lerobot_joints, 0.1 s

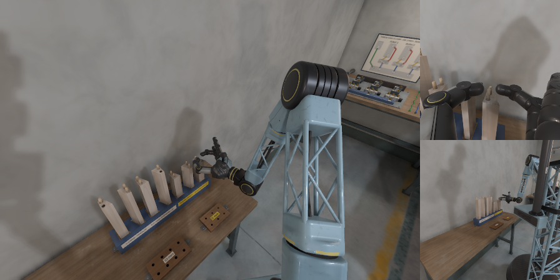R joints 18 46 13 132 -57 -81 87, 692 161 257, 67 74 1, 74 -67 0, 21, tips 0 -24 158, 30 123 159, 0 21 160, -30 121 160. Torso joints 467. Base. Camera 25 192 909, 76 -10 -64, -13 -99 0
{"j1.pos": 18.1, "j2.pos": 45.6, "j3.pos": 13.5, "j4.pos": 132.4, "j5.pos": -56.8, "j6.pos": -81.0, "j7.pos": 87.1, "grip.pos": 14, "thumb_x.pos": 0.0, "thumb_y.pos": -23.7, "thumb_z.pos": 157.9, "index_x.pos": 30.3, "index_y.pos": 123.1, "index_z.pos": 158.5, "middle_x.pos": 0.0, "middle_y.pos": 21.0, "middle_z.pos": 160.0, "ring_x.pos": -30.3, "ring_y.pos": 120.9, "ring_z.pos": 160.5, "t1.pos": 466.9, "forward.pos": 0.0, "left.pos": 0.0, "turn_left.pos": 0.0}

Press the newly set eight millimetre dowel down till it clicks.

{"j1.pos": 16.8, "j2.pos": 41.2, "j3.pos": 11.9, "j4.pos": 133.2, "j5.pos": -57.0, "j6.pos": -76.1, "j7.pos": 85.4, "grip.pos": 14, "thumb_x.pos": 0.0, "thumb_y.pos": -23.7, "thumb_z.pos": 158.0, "index_x.pos": 30.3, "index_y.pos": 124.8, "index_z.pos": 156.9, "middle_x.pos": 0.0, "middle_y.pos": 20.9, "middle_z.pos": 159.9, "ring_x.pos": -30.3, "ring_y.pos": 125.9, "ring_z.pos": 156.1, "t1.pos": 467.0, "forward.pos": 0.2, "left.pos": 0.0, "turn_left.pos": 0.0}
